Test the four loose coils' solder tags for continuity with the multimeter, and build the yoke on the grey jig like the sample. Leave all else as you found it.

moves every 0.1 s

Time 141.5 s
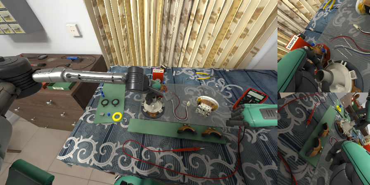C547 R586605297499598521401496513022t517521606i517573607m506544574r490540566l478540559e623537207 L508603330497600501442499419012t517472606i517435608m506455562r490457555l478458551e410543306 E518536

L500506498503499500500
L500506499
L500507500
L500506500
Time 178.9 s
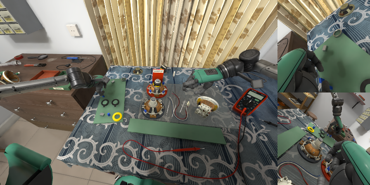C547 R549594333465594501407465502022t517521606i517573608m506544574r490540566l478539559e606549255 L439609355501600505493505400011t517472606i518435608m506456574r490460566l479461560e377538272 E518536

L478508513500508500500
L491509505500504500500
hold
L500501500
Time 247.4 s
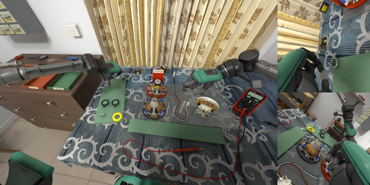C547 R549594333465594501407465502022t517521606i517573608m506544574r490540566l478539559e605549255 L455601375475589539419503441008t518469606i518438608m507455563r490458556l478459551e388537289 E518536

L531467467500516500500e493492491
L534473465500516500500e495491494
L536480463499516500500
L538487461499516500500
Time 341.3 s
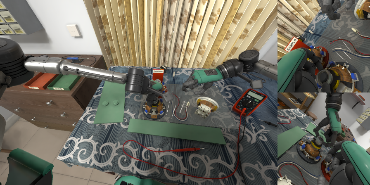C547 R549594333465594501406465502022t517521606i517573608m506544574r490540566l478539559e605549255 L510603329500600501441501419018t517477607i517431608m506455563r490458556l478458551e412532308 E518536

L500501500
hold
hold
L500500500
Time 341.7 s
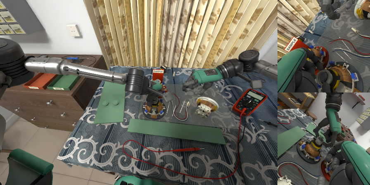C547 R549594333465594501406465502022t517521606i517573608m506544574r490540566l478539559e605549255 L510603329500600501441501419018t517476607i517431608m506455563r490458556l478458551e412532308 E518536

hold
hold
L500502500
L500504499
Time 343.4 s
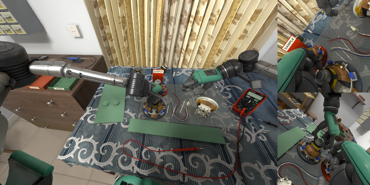C547 R549594333465594501406465502022t517521606i517573608m506544574r490540566l478539559e606550256 L510606330501600502441502419018t517476605i517431607m506456563r490457556l478458551e413534309 E518536

L499518500
Le504503502
L499511500
L499505500
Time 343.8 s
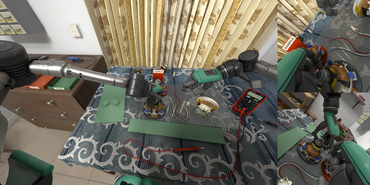C547 R549594333465594501406465502022t517521606i517573608m506544574r490540566l478539559e606550256 L510606330501600502441503419018t517476605i518431606m506456563r490457556l478458551e413534309 E518536

L500500500
L500496500
L500495499
Lt503474488i505525485m500499499
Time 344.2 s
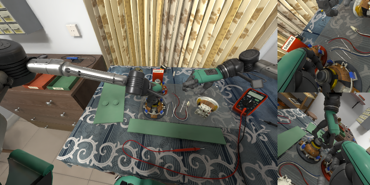C547 R549594333465594500406465502022t517521606i517573608m506544574r490540566l478539559e605549255 L510605329500600501441501419018t517476607i518432608m506456563r490457556l478458551e413533308 E518536

Lt503473487
Lt503472485i506526483
Lt503472486
L500499500t502475488i505524486
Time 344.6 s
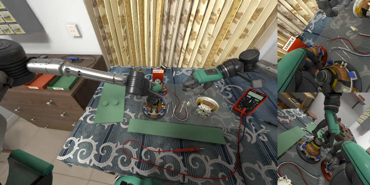C547 R549594333465594501406465502022t517521606i517573608m506544574r490540566l478539559e605549255 L510605329500600501441501419018t517476607i517432608m506455562r490457556l478458551e413533308 E518536

L500501500t502478490i505522488
L499502500t501488496i502512495
Lt500500499i500501500
Lt500501500i500499500
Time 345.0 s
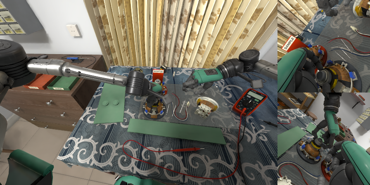C547 R549594333465594501406465502022t517521606i517573608m506544574r490540566l478539559e605549255 L510605329500600501441501419019t517477607i517431609m506455562r490457556l478458551e413533308 E518536

Lt500502500i500498500
Lt500503500i500498499
Lt499503500i499498500
Lt499505500i499494499m500501504r500502503l500501503
Lt499502500m500501506r500501503
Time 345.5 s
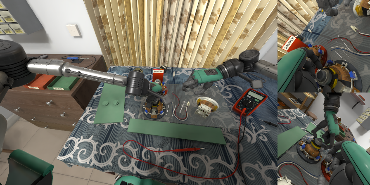C547 R549594333465594501406465502022t517521606i517573608m506544574r490540566l478539559e605549255 L510606329500600501441501419027t516482607i516426608m506455565r490458558l478459552e413533308 E518536

Lt500501499i500497499m500500506r500502507l501502506
Lm500500506r500501505l500501503
L500497500m500501505r500500503l500500503
L500493500m500501504r500500502l500500502
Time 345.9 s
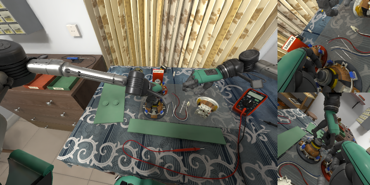C547 R549594333465594501406465502022t517521606i517573608m506544574r490540566l478539559e605549255 L510605329500600501441501419027t516482606i516424607m506456572r490459563l478460557e412533308 E518536

L501488500m500501503r500500502
L501484499
L500482499m500500501r500500502l501500501
L499483500r500501501e498490498
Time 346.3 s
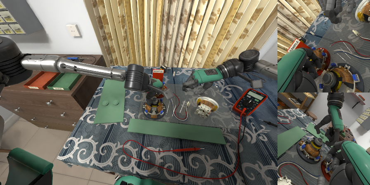C547 R549594333465594501406465502022t517521606i517573608m506544574r490540566l478539559e605549255 L510599329500600501441501419027t516482606i516424607m506457574r490459566l479460559e412531307 E518536

L500488500
Ll500501501
hold
hold
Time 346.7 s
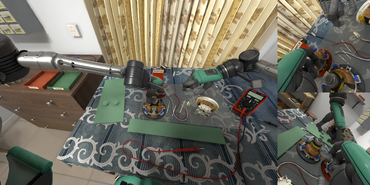C547 R549594333465594501406465502022t517521606i517573608m506544574r490540566l478539559e605549255 L510597329500600501441501419027t516482606i516424607m506457574r490460566l479461560e412529307 E518536

Rt499494501i499506500 L491499500502503499500t499506505i499494505
Rt498489508i498511508 L481498499503507497500t499510512i499489514
Rt499486514i499515516 L467497499504512495500t501512515i499488515
Rt499490514 L459497498505515494500t500507510
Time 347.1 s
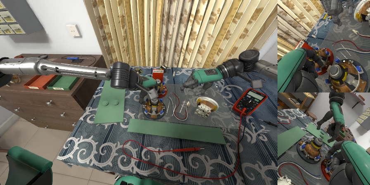C547 R549594333464593501407464502038t516511615i515585617m506544574r490540566l478539559e605549255 L504596329504600504434506425042t516492618i515412621m506457574r490460566l479461560e402530301 E518536

L454497498506516493500t499503505
L453497497506516493500
Rt500498501 L454497498505516492500t499501501
L455497498505516492500
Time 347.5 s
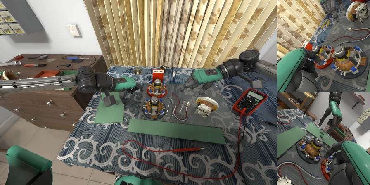C547 R549594333465593501407465502046t515505623i515589624m506544574r490540566l478539559e605549255 L484595328518598510420521444047t515495623i515410624m506457574r490460566l479461560e381536280 E518536

L458497499505516492500
L460498500504515493500
L465498501504513494500e489511463
L472498500503510495500
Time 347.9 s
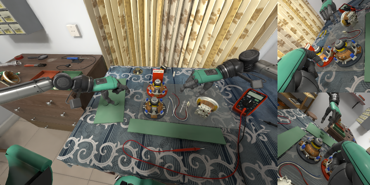C547 R549594333465593501407465502047t515504623i515589624m506544574r490540566l478539559e605549255 L470593328530595512414532461047t515496623i515410624m506457574r490460566l479461560e374540260 E518536

L484498499502507497500
L493499499
hold
L500500500
hold
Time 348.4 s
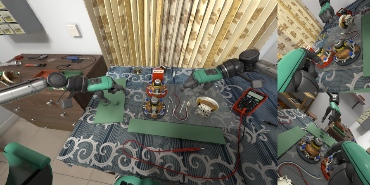C547 R549594333465594501406465502047t515504623i515589624m506544574r490540566l478539559e605549255 L467593328532594512413534465047t515496623i515410624m506457574r490460566l479461560e373542256 E518536

hold
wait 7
L500500500500500499500
hold
hold
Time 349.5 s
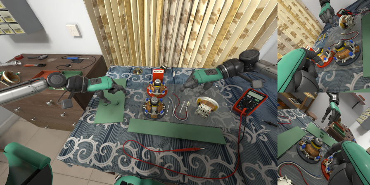C547 R549594333465594501406465502047t515504623i515589624m506544574r490540566l478539559e605549255 L467593328533594512413535465047t515496623i515410624m506457574r490460566l479461560e373542256 E518536

done
